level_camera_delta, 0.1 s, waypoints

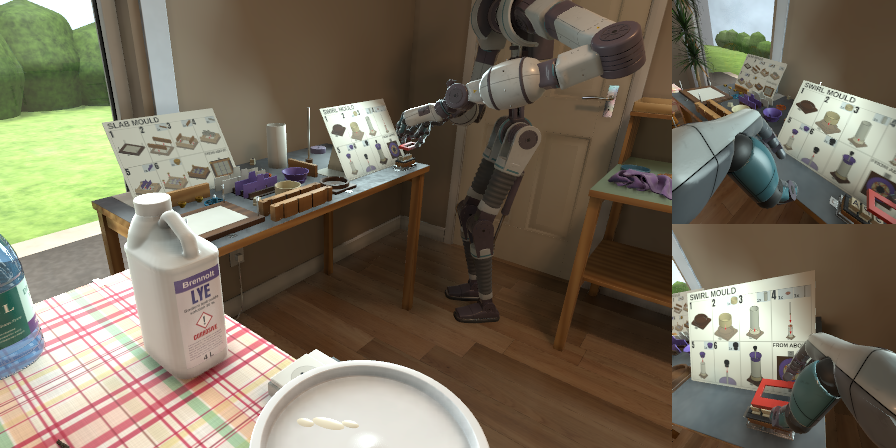R 331 442 1933, -43 76 -49, -75 0 66, 28, tips 21 24 153, 22 91 155, 9 54 84. L 275 350 1663, -10 76 64, 99 1 14, 25, tips 22 -26 153, 22 -89 155, 9 -54 93. Base. Camera 1304, 0 40 92, 100 -1 0

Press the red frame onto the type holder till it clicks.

R490500490502500498486t500504499i500496500m500500500 L499500500500501500499t500500500i500501500m500500500 B500500500
